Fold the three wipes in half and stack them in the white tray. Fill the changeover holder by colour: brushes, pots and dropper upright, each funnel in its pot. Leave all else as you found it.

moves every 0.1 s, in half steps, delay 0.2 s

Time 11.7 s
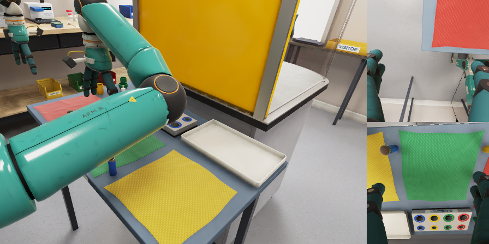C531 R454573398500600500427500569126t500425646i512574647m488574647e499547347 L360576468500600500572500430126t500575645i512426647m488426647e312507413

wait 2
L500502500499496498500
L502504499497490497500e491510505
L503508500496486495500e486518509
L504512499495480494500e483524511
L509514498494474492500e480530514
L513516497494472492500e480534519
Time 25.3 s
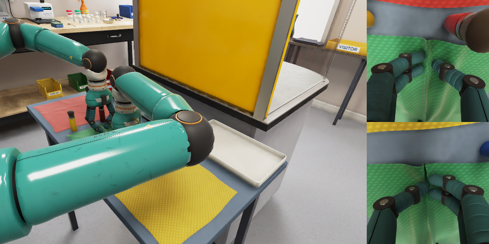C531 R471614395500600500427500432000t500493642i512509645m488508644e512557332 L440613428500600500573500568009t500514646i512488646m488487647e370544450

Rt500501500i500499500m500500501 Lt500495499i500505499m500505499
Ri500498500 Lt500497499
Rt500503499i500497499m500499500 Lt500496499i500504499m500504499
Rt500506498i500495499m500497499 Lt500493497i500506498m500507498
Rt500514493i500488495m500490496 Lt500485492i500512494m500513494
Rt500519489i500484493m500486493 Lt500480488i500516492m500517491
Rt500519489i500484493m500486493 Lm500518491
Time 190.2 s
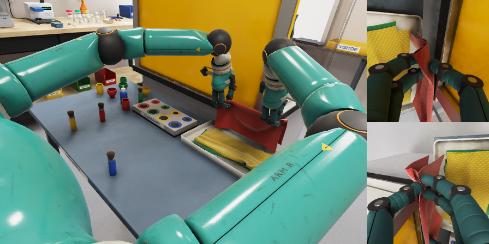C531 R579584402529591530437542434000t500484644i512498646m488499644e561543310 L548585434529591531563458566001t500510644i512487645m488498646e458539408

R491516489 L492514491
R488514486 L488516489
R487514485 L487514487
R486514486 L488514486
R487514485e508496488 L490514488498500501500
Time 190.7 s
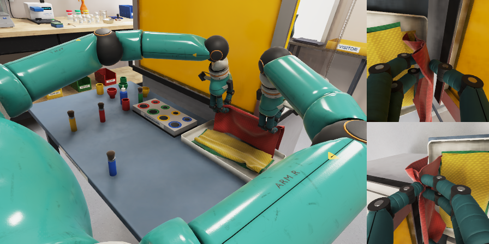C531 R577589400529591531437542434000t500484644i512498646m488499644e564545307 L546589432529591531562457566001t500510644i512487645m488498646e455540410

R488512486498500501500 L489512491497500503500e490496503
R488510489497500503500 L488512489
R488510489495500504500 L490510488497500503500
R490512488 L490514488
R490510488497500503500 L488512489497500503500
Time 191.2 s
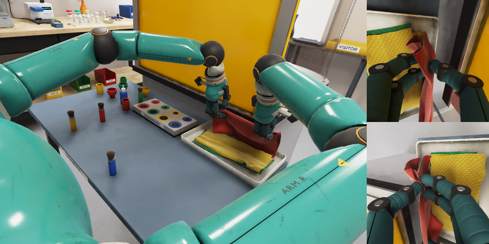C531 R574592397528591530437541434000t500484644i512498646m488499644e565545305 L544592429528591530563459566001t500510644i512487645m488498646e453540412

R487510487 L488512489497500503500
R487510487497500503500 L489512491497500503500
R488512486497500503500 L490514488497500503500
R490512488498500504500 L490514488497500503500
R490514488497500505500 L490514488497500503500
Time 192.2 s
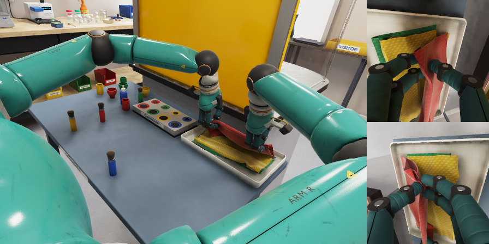C531 R567599389523594524435533432000t500484644i512498646m488499644e567547301 L537600423523594524565467568001t500510644i512487645m488498646e449542414

R488514489 L492514491
R489514491497500503500 L492512491497500503500
R491512489497500503500 L491512492
R491510489497500503500 L491512492497500503500
R491510489 L492512491
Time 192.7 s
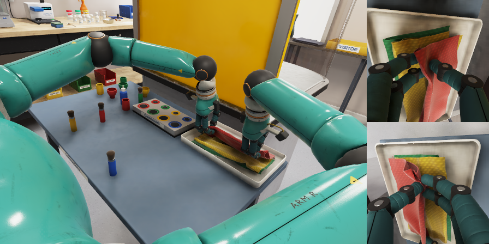C531 R564602387521595522434530431000t500484644i512498646m488499644e568549301 L535604420521595522566470569001t500510644i512487645m488498646e449544415

R492512491497500503500 L494512492497500503500
R492512491 L494512492498500504500
R492512494497500503500 L495510494
R496506495 L496506495498500501500
hold
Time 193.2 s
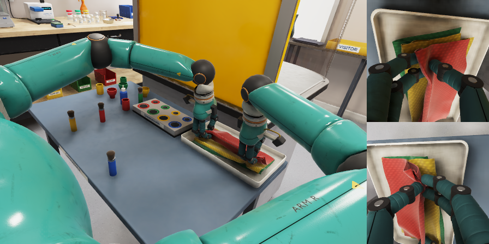C531 R562605384519596519434527430000t500484644i512498646m488499644e569550300 L533607418518596520566473570001t500510644i512487645m488498646e448545415

hold
R500500500
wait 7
Rt500504499i500498498m500501500
R500500500498500501500t500503500i500505500m500506502 L500500500498500501500t500497499m500501499
Rt500501501i500513500m500513502 Lt500502500i500499501m500493500
R501500502t500499501i500514501m500514502 L500498500498500501500t500506501i500498502m500488501
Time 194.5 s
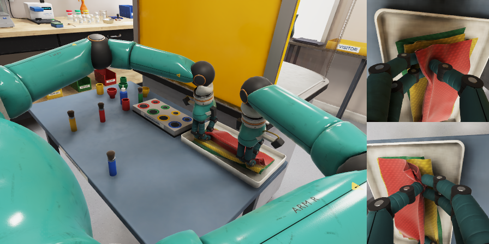C531 R561606383518597518433525430000t500485644i512500646m488500645e568550300 L532608417518597518566475570001t500510644i512487645m488498646e448545415

R501500502498500501500t500499501i500512501m500510501 Lt500507501m500487501
R500498500t500497500i500508500m500507500 L500498500498500501500t500507501i500496501m500489501
R500498500498500501500t500497500i500505500m500505500 Li500497500m500494500
Rt500496500i500504500m500504500 L500498500498500501500t500505500i500495500m500495500
R500500500500500503500t500496500i500504500m500504500 L500498500m500496500
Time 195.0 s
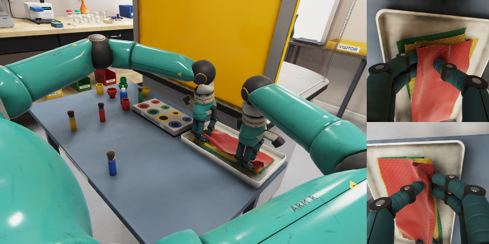C531 R561606383517597517433524430014t500483645i512515646m488515646e568550300 L532607417516597517567476571018t500518645i512483647m488483647e449545415

R500498500m500504500 L500498500498500501500t500505500i500495500m500495500
R500498500498500501500t500496500i500504500m500504500 L500496500m500496500
R500498500m500504500 L500496500498500501500t500505500i500495500m500495500
R500498500498500501500t500496500i500504500m500504500 L499496498
R500498500t500497500i500503500 L499498498498500501500t500505500i500495500m500495500
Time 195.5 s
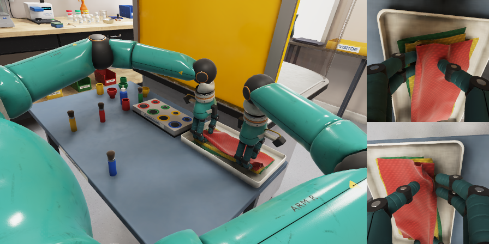C531 R561605383515598516433522429025t500478645i512521647m488521646e568550301 L532607417515598516567478571030t500524645i512477647m488477647e449545415

R498496501498500501500t500497500i500504500m500503500 L500496500
R498494501497500503500 L500494500497500503500t500504500i500496500m500496500
R499490498495500504500t500498500m500502500 L499488498495500504500t500503500i500496500m500496500
R497484497495500504500t500498500m500502500 L497484497494500505500
R496480495494500505500t500498500i500502500m500502500 L496480495495500507500t500503500i500497500m500497500
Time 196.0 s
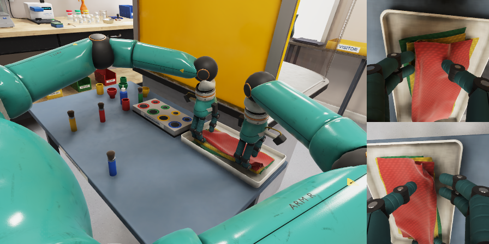C531 R561604383513598514432519429033t500474645i512525647m488524646e568550301 L532605417514598514567480571041t500530646i512472647m488472647e450545415

R496476495494500505500 L495478494497500505500t500502500
R495474494495500504500t500498500i500502500m500502500 L492474494495500504500t500503500i500498500m500498500
R494474492495500504500 L491474492495500504500
R492474491495500507500t500498500i500502500m500502500 L492474491494500505500
R489476491495500507500 L490476488494500505500i500499500m500499500
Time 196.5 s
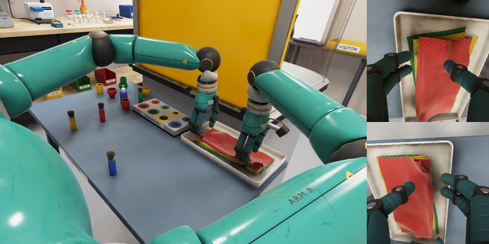C531 R560598382509599509432513428038t500472645i512527647m488527647e567548303 L530599415509599509568487572048t500533645i512468647m488468647e451542414

R487476487495500504500e499480498 L484476484494500505500
R483478483494500502500t500499500i500501500m500501500 L479474481497500505500
R479476478494500505500t500499500i500501500m500501500 L474474475497500505500
R475476476495502507500t500499500m500501500 L468474472494500505500
R474478475495500504500t500498500i500502500m500502500 L465474467494500505500e477480506
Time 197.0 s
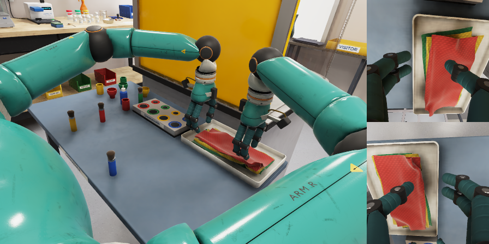C531 R555591377504600504431506428042t500470645i512529647m488529647e566543302 L525592410504600505569494572050t500534645i512467647m488467647e449538414

R471476472495500504500t500499500i500501500 L462472464494500505500e474478506
R471476472494500505500m500501500 L462474464495500504500e478480505
R482488481 L476486478497500503500
hold
R500500500
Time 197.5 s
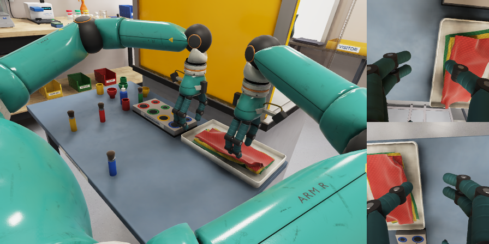C531 R548586371500600500431500428044t500469645i512530647m488530647e567540299 L516586402501600501569499573050t500534645i512467647m488467647e443534415

hold
R503502503t500503500i500497500m500497500
R520508512t500503499i500497499
R539516522t500503500i500497500m500497500
R546520527i500498500
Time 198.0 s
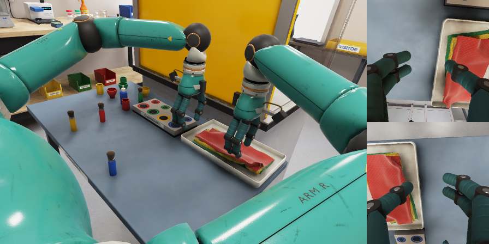C531 R550586371500600500431500428041t500471645i512528647m488529647e567541300 L515586401501600500569499573050t500534645i512467647m488467647e443534415

R543520527t500505499i500496499m500497499
R538518523t500504500i500495500m500495500
R535520520t500504500
R533522517t500503501i500496501m500496501
R526522515t500504500i500496500m500495500
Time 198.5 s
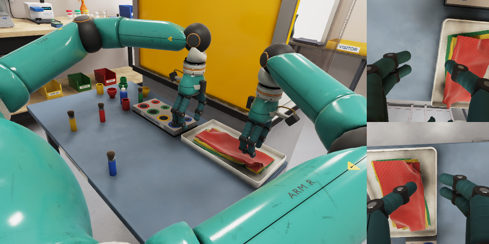C531 R561591378500600500431500428031t500476645i512523646m488524646e565544304 L516586401500600500569499573050t500534645i512467647m488467647e443534415

R519522513t500504500i500495500m500495500
R513522510t500505500i500495500m500494500
R511526507t500501500i500499500m500499500
R507528505t500504499i500497499m500496499
R505528503t500501500i500499500m500499500
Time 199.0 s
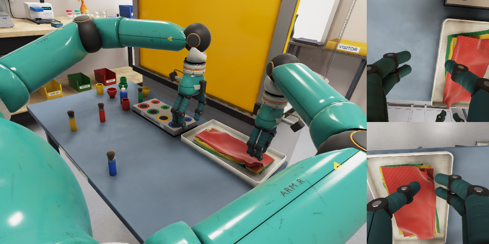C531 R566598381500600500431500428019t500481645i512518647m488517647e564548307 L516586401501600500569499573050t500534645i512467647m488467647e443534415

R503526503t500504499i500497499m500496499e500506500
R501526502t500501500i500498500m500499500
R501524502t500501500m500498500
R501524502t500500501m500500501
R500518500t500502500i500499500m500498500
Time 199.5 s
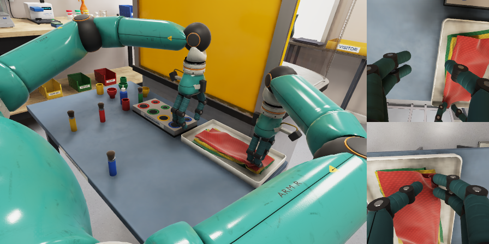C531 R567605382500600500431500428014t500484645i512515646m488515646e565551307 L516586401501600500569499573050t500534645i512467647m488467647e443533415

R500514500t500499500i500501500m500501500
R500512500t500500501i500500501
R500512500t500499500m500501500
R500510500
R500506500
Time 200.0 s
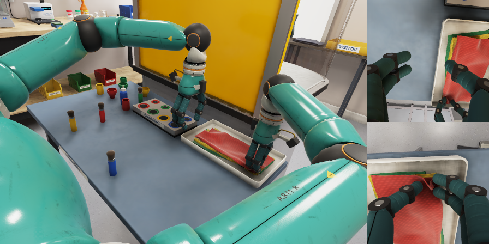C531 R567609382500600500431500428014t500484646i512515647m488515646e565553307 L516586401501600500569499573050t500534645i512467647m488467647e443533415

hold
hold
R497500497
R496500493
R495500491
R495500491
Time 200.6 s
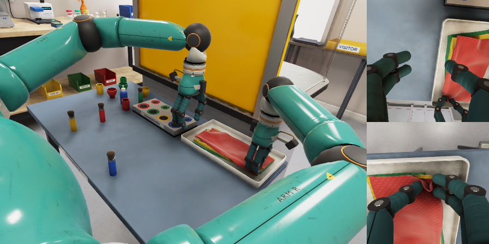C531 R567610382500600500431500428014t500484645i512515647m488515646e565553306 L516586402501600500569499573050t500534645i512467647m488467647e443533415

R496500493
R496500493
R495500491
R494500492
hold
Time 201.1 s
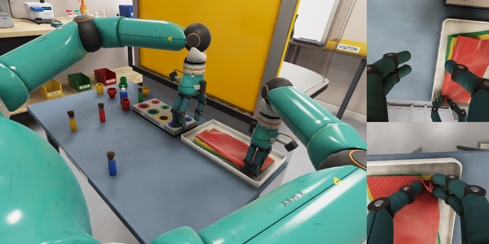C531 R566610379500600500431500428014t500483645i512515647m488515646e567553304 L516586402501600500569499573050t500534645i512467647m488467647e443533415

hold
R502500499
hold
hold
hold
R500488500i500501499m500501500 L493500495t500499500m500501500
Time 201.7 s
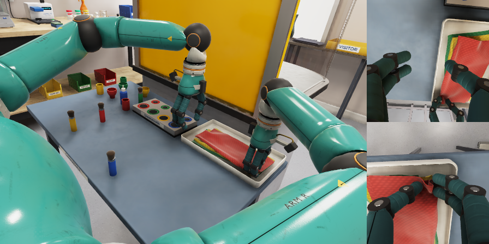C531 R565610378500600500431500428014t500483645i512515647m488515646e567553303 L516586401501600500569499573050t500534645i512467647m488467647e443533415

R500474500t500498500i500502499m500502500 L485500489i500501500
R499466498i500502500 L480498485t500496499i500503499m500503499
R499468496i500503500m500502500 L477498485t500499500i500501500m500501500
R499466496t500499500 L474500485t500496500i500503500m500503500
R499466496t500498500i500503500m500502500e500480497 L472500482t500500501i500500501m500500501
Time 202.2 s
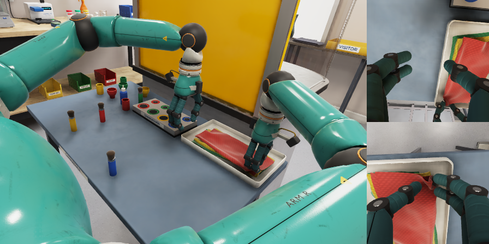C531 R565604378500600500431500428018t500482645i512517647m488517647e567551303 L512585399501600500569499573046t500532645i512469646m488469646e439533417

R498464488m500502500e502476490 L468500480i500501500
R498460478t500497500i500503500m500503500e506476482 L461498478t500501500m500501500
R499456467501500502500 L453496474m500501500
R498460457t500497500i500503500m500503500 L444502471t500499500
R499456446 L440500469
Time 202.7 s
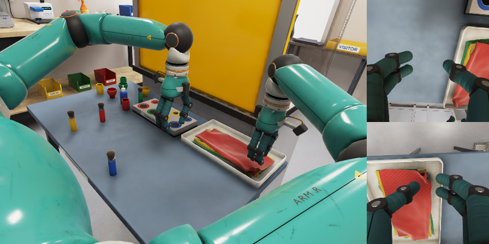C531 R564593373500600500431500428024t500479645i512520646m488520647e568545299 L501585393501600501569499573044t500532646i512470647m488470647e431531419

R498456442t500497500i500503500m500503500 L437498469t500499500i500501500m500501500
R500458435 L437498469
R499462433t500497500i500503500m500503500 L442498471
R499466433 L446500472
R500472438t500497500i500503500m500503500 L453500474
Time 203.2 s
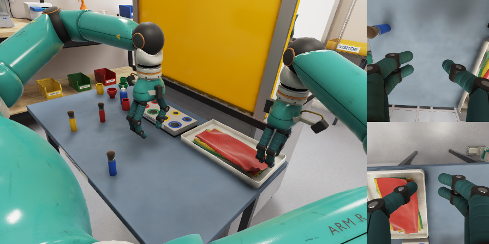C531 R564583359500600501431501428031t500475645i512524647m488523647e572541287 L486586386501600501569499573043t500531646i512470647m488471647e422530421

R501476439 L459500477
R502480441t500497500i500503500m500503500e501484445 L465502480t500499500i500501500e477494498
R502482441 L468506480e481492495
R501480439t500497500i500503500m500503500 L469508482
R501480436 L471508480
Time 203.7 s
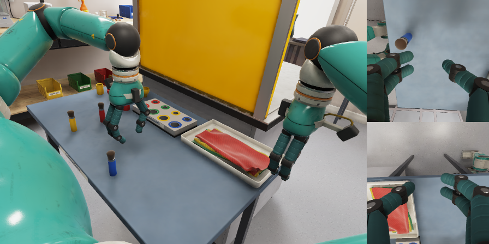C531 R564576340500600500431500428039t500471645i512528647m488527647e574536267 L473586379501600501569499573042t500530646i512471647m488471647e412529421

R501486436t500497500i500503500m500503500 L472512482498500501500m500501500
R503488435 L474514485
R504490434t500497500i500503500m500504500 L477516485
R503492432m500503500 L480516485
R501494436 L484514487
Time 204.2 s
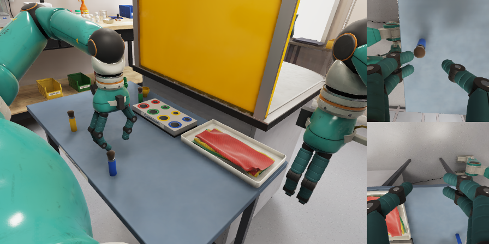C531 R565572324500600501431500428045t500468645i512531647m488531647e572535254 L467589375500600500569500573041t500530646i512471647m488471647e409529421

R502496462 L491508492
R501498489 L496504498
hold
hold
L500506503t500499500m500501500
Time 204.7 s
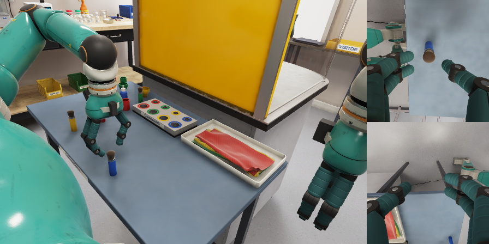C531 R565571313500600500431500428049t500466645i512533647m488533647e569535241 L464592372500600500569500573041t500530646i512471647m488471647e407530421

L501514507
L499520508t500496499i500503499m500504499
L499522506t500498500i500503500m500502500
L498524501t500497500i500502500m500503500
L499524498i500502500
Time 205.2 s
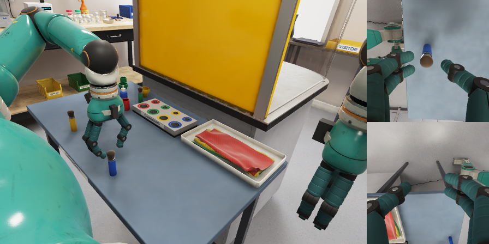C531 R565570313500600500431500428049t500466645i512533647m488533647e569535242 L464596374500600500569500573036t500527645i512473646m488474646e407532422

L500520500t500497500m500502500
L502518499t500494498i500504499m500505499e512534508
L502520499t500499500i500502500m500502500e514578520
Re500500500 L500522500t500498500m500502500e518618521
L498524501t500502501m500499500e522634513
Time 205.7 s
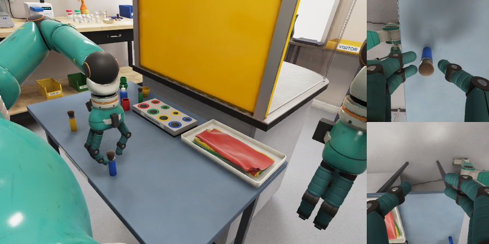C531 R565570313500600500431500428049t500466645i512533647m488533647e569534242 L464601374500600500569500572029t500523645i512476646m488477646e408536423

L498522501m500499500e517612504
Le510560499
L500502500500500500500
hold
R500500500
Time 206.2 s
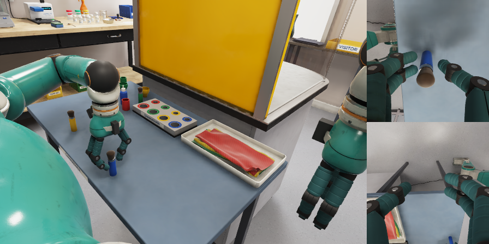C531 R565571313500600500431500428049t500466645i512533647m488533647e569534242 L464605374500600500569500572030t500524645i512476646m488477646e412564426

Lt500495500i500504500m500505500
hold
Lt500495500i500504500
Lt500495500i500504500m500505500
Lt500495500i500504500m500505500
Lt500495500i500504500
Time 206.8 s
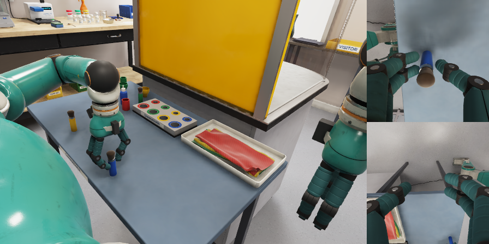C531 R565571313500600500431500428049t500466645i512533647m488533647e569534242 L464605374500600500569500572021t500519645i512480646m488482646e412564426

Lt500501500i500504500m500499500
Lt500501500i500504501
Li500504501
Li500505500m500501500
Li500506500m500501500
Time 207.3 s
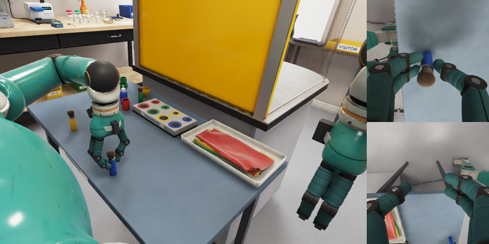C531 R565571313500600500431500428049t500466645i512533647m488533647e569534242 L464605374500600500569500572016t500517646i512485647m488483647e412564426

Li500506500
Li500506500
Lt500497499i500502499m500502499
Lt500495498i500502498m500504499
Lm500503499
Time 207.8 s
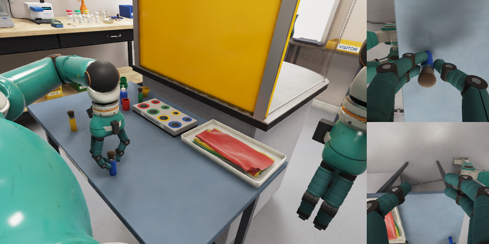C531 R565571313500600500431500428049t500466645i512533647m488533647e569534242 L464605374500600500569500572012t500517646i512493647m488483647e412564426

Lm500503499
Lt500496499i500503499m500504499
hold
hold
L500490500t500495499m500505499
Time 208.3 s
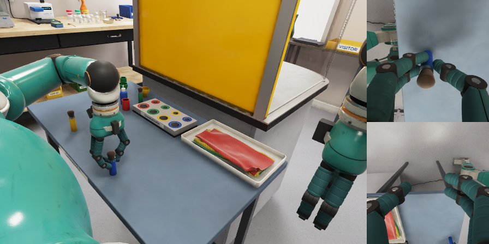C531 R565571313500600500431500428049t500466645i512533647m488533647e569534242 L464605374500600500569500572010t500515645i512493646m488484646e412564426

L500478500
L501474502
L503476500
L503478503
L504480505
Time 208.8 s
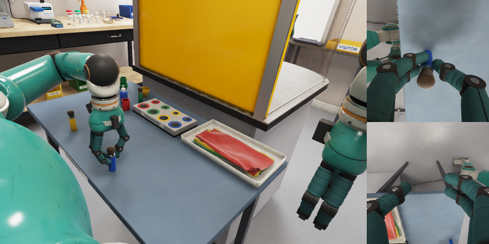C531 R565571313500600500431500428049t500466645i512533647m488533647e569534242 L464600374500600500569500572009t500515646i512493646m488484647e413561426

L509482511
L514484520e493478501
L524484535499500498500e482468500
L534484547
L543486558497500497500m500506498
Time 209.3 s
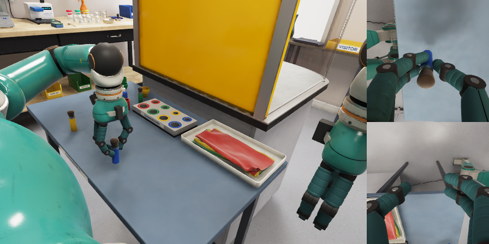C531 R565571313500600500431500428049t500466645i512533647m488533647e569534242 L467595379500600500569500572009t500515646i512493646m488484647e412556426

L548488567e500492500
L553486576499500498500t500495498e504478499
L555486579t500494497i500503499m500507497e517488499
L557490580500500497500t500493497e523498499
L558494579i500504499m500508497
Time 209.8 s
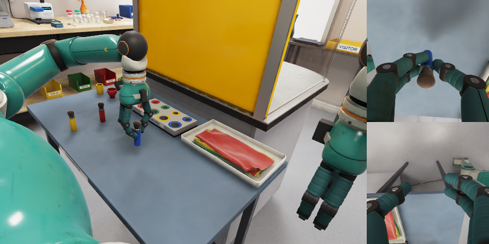C531 R565570313500600500431500428049t500466645i512533647m488533647e569534241 L481591397502600497569501572009t500515645i512493646m488484647e413553426

L555496579500500497500
L552498574499500498500
L551502570e535484495
L552504571e540480492
L551504577
